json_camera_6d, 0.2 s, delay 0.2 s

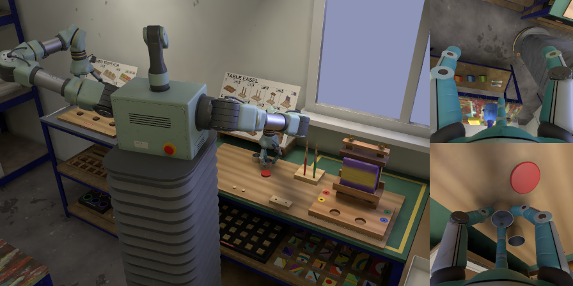R 254 85 2005, 3 86 51, -97 -9 20, 34, tips 0 -24 146, 23 13 146, -21 13 146. L -542 -215 1779, 3 87 50, 98 -11 13, 142, tips 0 82 147, 71 -41 147, -71 -41 147. Base. Camera 1131, -3 -86 -50
{"right": {"position": [0.254, 0.085, 2.005], "rotation": [-0.221, 0.500, -0.837, -0.975, -0.088, 0.204], "gripper": 0.034, "thumb": [0.000, -0.024, 0.146], "index": [0.023, 0.013, 0.146], "middle": [-0.021, 0.013, 0.146]}, "left": {"position": [-0.542, -0.215, 1.779], "rotation": [-0.170, -0.488, 0.856, 0.985, -0.114, 0.131], "gripper": 0.142, "thumb": [0.000, 0.082, 0.147], "index": [0.071, -0.041, 0.147], "middle": [-0.071, -0.041, 0.147]}, "base": [0.000, 0.000, 0.000]}

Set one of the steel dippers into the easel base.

{"right": {"position": [0.253, 0.078, 2.001], "rotation": [-0.221, 0.500, -0.837, -0.975, -0.088, 0.204], "gripper": 0.019, "thumb": [0.000, -0.012, 0.141], "index": [0.007, 0.004, 0.139], "middle": [-0.005, 0.003, 0.138]}, "left": {"position": [-0.542, -0.215, 1.778], "rotation": [-0.170, -0.488, 0.856, 0.985, -0.114, 0.131], "gripper": 0.142, "thumb": [0.000, 0.082, 0.147], "index": [0.071, -0.041, 0.147], "middle": [-0.071, -0.041, 0.147]}, "base": [0.000, 0.000, 0.000]}
